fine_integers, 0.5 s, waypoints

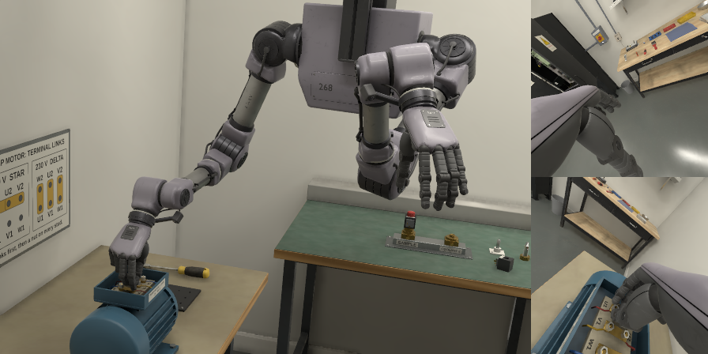R 409 -390 215, 0 0 -100, 100 10 0, 1, tips 14 36 124, 21 59 126, 5 46 120, -12 43 56, -28 40 51. L 564 263 599, 0 0 -100, -80 -61 0, 96, tips 15 12 123, 26 -105 124, 5 -106 125, -16 -106 122, -40 -102 103. Base. Camera 1638 436 883, -89 -37 -26, -40 91 7
40922,-38959,21529,-21063,-23271,32,110,1429,3637,12354,2146,5869,12570,500,4624,12026,-1180,4322,5597,-2768,3984,5095,56447,26283,59930,-28143,13956,-18,9600,1502,1198,12309,2592,-10543,12444,500,-10619,12530,-1612,-10634,12168,-3972,-10202,10318,0,0,0

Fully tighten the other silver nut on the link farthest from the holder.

42379,-40063,22719,-21058,-23270,40,1206,1517,3313,12405,2142,6133,12569,500,5940,12433,-1172,4164,6254,-2700,3764,5801,56437,26283,59896,-28146,13953,-22,9600,1500,1194,12310,2592,-10540,12445,500,-10616,12531,-1612,-10633,12168,-3972,-10201,10319,-17,2,-2
